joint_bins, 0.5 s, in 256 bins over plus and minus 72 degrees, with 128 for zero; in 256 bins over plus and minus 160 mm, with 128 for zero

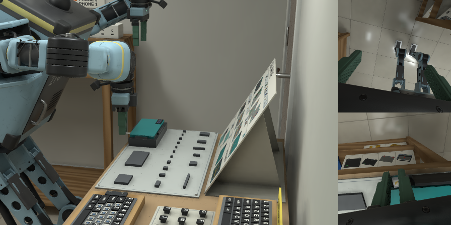R joints 129 45 -108 133 -91 78 -101, 367 -172 896, 0 0 -100, -13 99 0, 14. L joints 141 57 -77 131 122 -105 80, 328 231 1105, 0 0 -100, 0 -100 0, 110. Torso joints 398. Base. Camera 757 -1616 1405, -16 94 -29, 98 17 1

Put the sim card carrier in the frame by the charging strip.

128 129 128 128 127 128 128 0 128 128 128 128 128 128 128 255 128 128 128 128
